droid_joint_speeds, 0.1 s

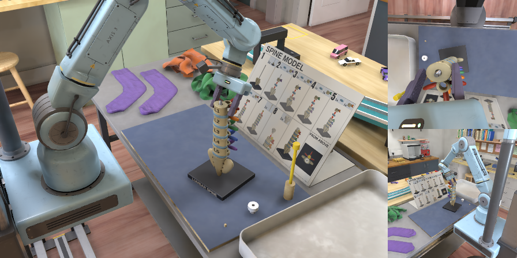R joints 5 32 1 104 -37 88 -40, 465 -66 278, -50 -13 -86, -27 96 1, 52. Torso joints 574. Base. Camera -48 -874 871, 39 72 -58, 87 -49 -2

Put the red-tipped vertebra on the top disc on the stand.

[-0.03, -0.03, 0.01, -0.14, -0.06, 0.21, -0.09, 0.27, 0.000, 0.000, 0.000, 0.00]
